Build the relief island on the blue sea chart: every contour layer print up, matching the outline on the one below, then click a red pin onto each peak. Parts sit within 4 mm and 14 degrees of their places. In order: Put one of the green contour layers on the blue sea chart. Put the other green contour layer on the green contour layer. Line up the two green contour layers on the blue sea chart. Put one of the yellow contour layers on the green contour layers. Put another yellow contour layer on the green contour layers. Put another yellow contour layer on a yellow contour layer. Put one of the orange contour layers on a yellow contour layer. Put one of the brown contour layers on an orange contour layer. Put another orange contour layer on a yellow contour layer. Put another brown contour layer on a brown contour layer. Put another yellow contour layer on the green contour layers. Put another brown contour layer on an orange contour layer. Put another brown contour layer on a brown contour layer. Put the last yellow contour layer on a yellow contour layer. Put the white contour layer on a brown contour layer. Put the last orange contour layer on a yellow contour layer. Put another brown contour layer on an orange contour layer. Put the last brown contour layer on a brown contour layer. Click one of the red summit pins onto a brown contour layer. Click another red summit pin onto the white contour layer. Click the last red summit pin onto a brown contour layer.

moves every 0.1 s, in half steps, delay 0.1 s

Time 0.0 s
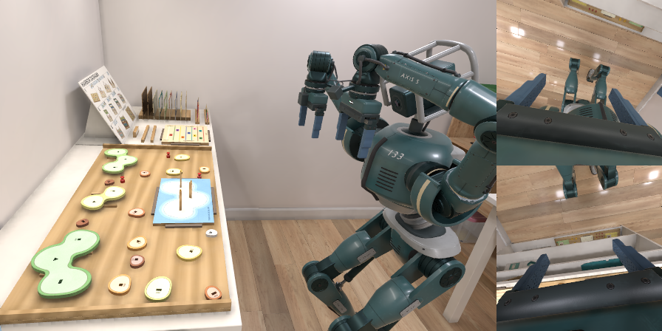C525 R562585506500600500521500402110e578543579 L577574446500600499480501598110e627537393

hold
R500496500 L500496500
R500486500e500486500 L500486500e500486500
R500474500e500472500 L500474500e500472500
R500462500e500462500 L500462500e500462500
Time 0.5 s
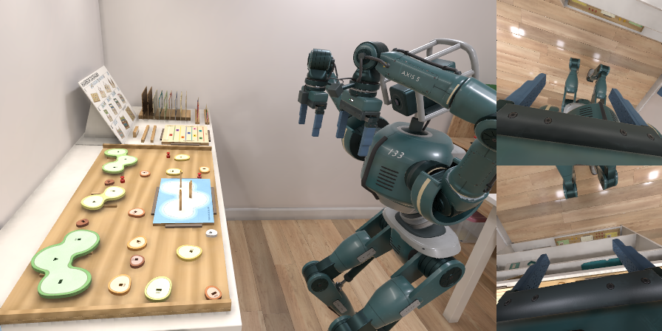C525 R562583506500600500521500402110e579542578 L577572446500600499480501598110e627536394

R500452500e500458498 L500452500e500458502
R500448500e500456498 L500448500e500456502
R500454500e500456500 L500454500e500456500
R500456500e500456500 L500456500e500456500
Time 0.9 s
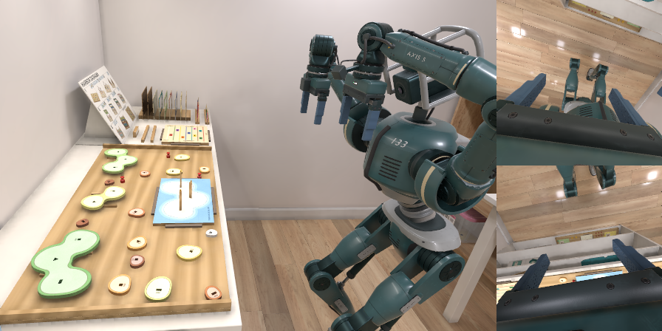C525 R562573506500600500521500402110e579533578 L577561446500600499480501598110e627528394

R500458500e500456500 L500458500e500458500
R500458500e500458500 L500458500e500458500
R500460500e500458500 L500460500e500458500
R500460500e500458500 L500460500e500458500
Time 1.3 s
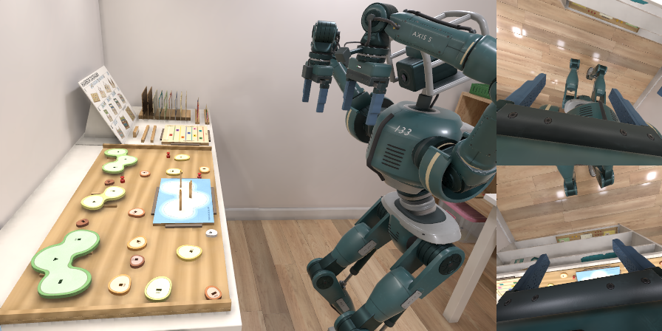C525 R562563506500600500521500402110e579524578 L577552446500600499480501598110e627518394

R500458500e500458500 L500458500e500458500
R500458500e500458500 L500458500e500458500
R500458500e500458500 L500458500e500458500
R500460500e500458500 L500460500e500458500
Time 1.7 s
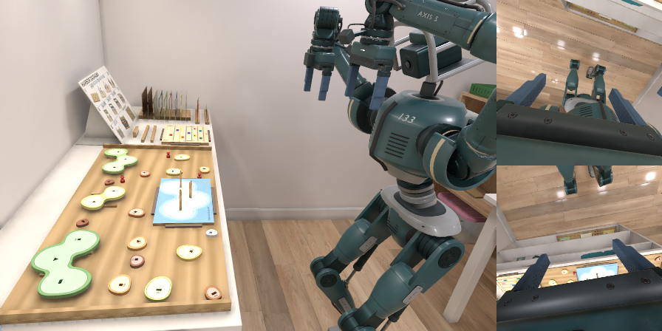C525 R562554506500600500521500402110e579515578 L577543446500600499480501598110e627509394

R500462500e500460502 L500462500e500460498
R500472500e498462502 L500472500e500462496
R500486500e498478502 L500486500e500476498
hold
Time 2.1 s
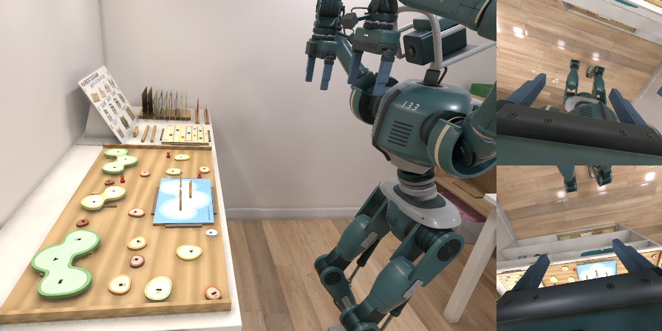C525 R562547506500600500521500402110e579506578 L577536446500600499480501598110e627500394

hold
hold
hold
hold
B503501497
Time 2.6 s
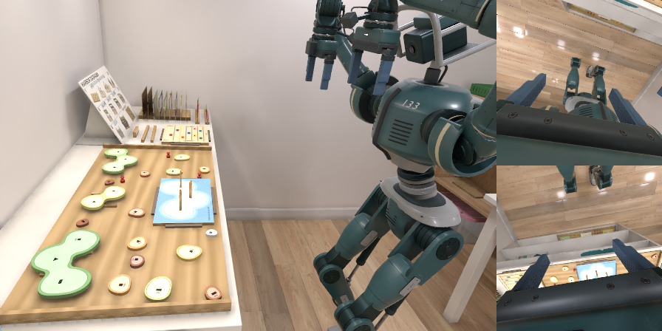C525 R562547506500600500521500402110e578505578 L577536446500600499480501598110e627500393

B511503488
B523506475
B535508463
B545510452
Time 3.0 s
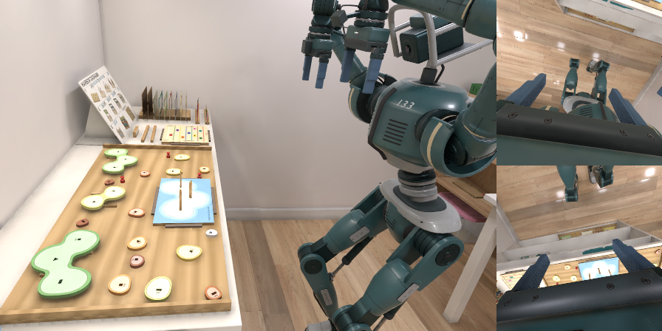C525 R557547508500600500516500401110e577505579 L569536446500600499485501599110e620499392

B553511444
B559512437
B562513433
B564513431
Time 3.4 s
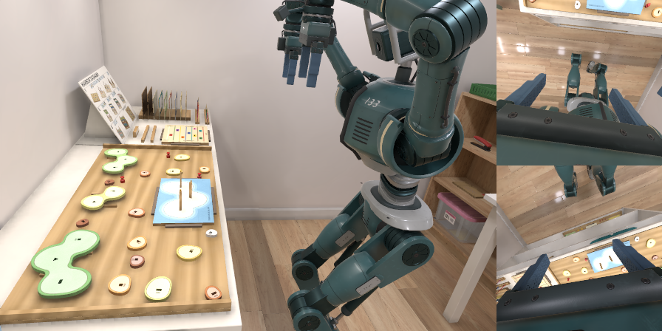C525 R538547515500600500499500400110e571505581 L539536452500600499502501600110e583499390

B564513432
B562513434
B556512439
B549510446
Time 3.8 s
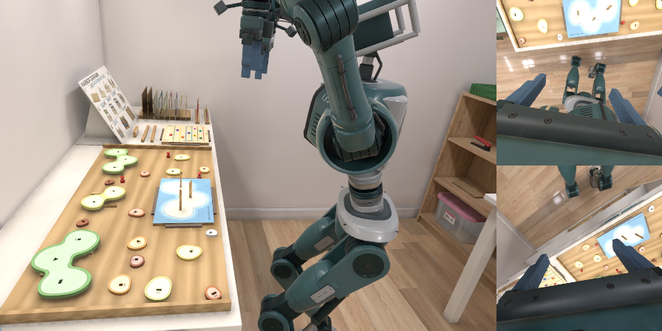C525 R518547526500600500479500402110e564505585 L506536465500600499522501597110e536499395

B541509455
B531507466
B520505478
B509502490
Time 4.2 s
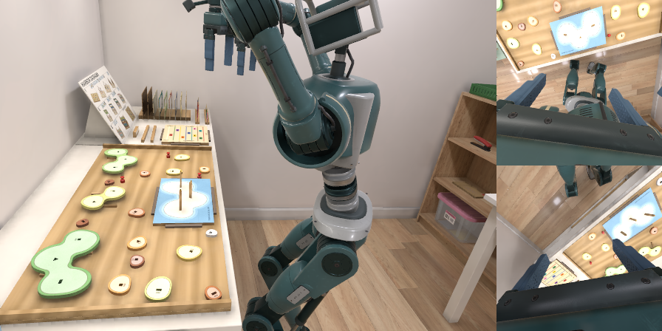C525 R507547536501600500467500406110e560505588 L488536476500600499534501594110e506499404

hold
hold
hold
hold
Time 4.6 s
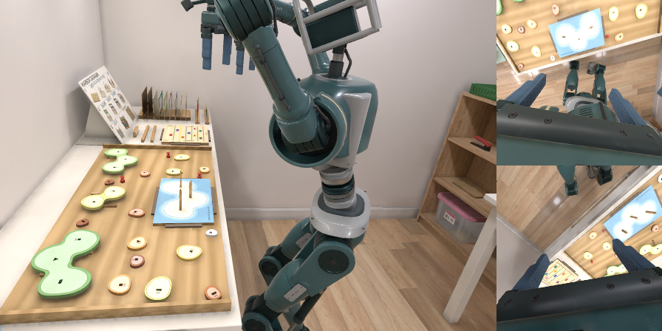C525 R507547536500600500466500406110e559505589 L488536477500600499535501594110e503499406

hold
hold
hold
L494500500502498500500
L476502503506490498500
